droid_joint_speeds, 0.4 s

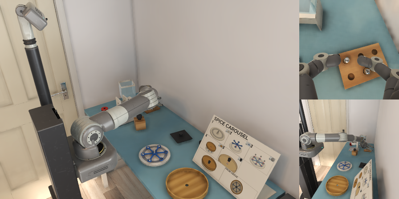R joints -9 87 64 62 110 -33 -84, 690 583 37, 28 58 -76, 94 -33 9, 32, tips 0 -29 158, 30 125 157, 0 27 160, -30 123 158. Torso joints 846. Camera -187 -1024 1073, 44 76 -47, 85 -52 -5

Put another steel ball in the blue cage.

[-0.02, 0.06, -0.02, -0.04, -0.03, 0.05, -0.02, 0.87, 0.000, 0.009, 0.000, 0.000, 0.000, 0.000, 0.000, -0.016, 0.000, 0.000, 0.000, 0.000, 0.000]
